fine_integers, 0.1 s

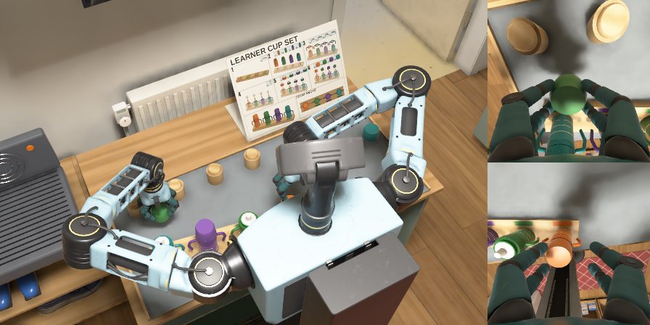R 292 -109 203, 0 0 -100, -16 -99 0, 59, tips 18 -38 131, 19 38 131, -19 38 131, -19 -38 131. L 465 245 105, 1 0 -100, -17 -99 0, 35, tips 20 24 130, 19 -27 131, -19 -27 131, -19 25 130. Base. Camera -359 343 1403, 54 -25 -81, -45 -89 -3
29236,-10869,20267,-31313,2453,15,5930,1820,-3759,13127,1857,3792,13077,-1857,3836,13053,-1857,-3824,13059,46495,24512,10506,-31298,2680,-86,3536,1956,2433,12971,1857,-2722,13074,-1857,-2676,13085,-1857,2548,13040,0,0,0

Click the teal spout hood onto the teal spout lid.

32494,-16618,19833,-31346,2472,45,5982,1824,-3752,13131,1857,3805,13075,-1857,3943,13050,-1857,-3914,13056,46064,23786,16542,-31269,2682,25,2054,1845,-156,11843,1857,1379,10967,-1857,1468,10883,-1857,-1414,10880,3,9,1
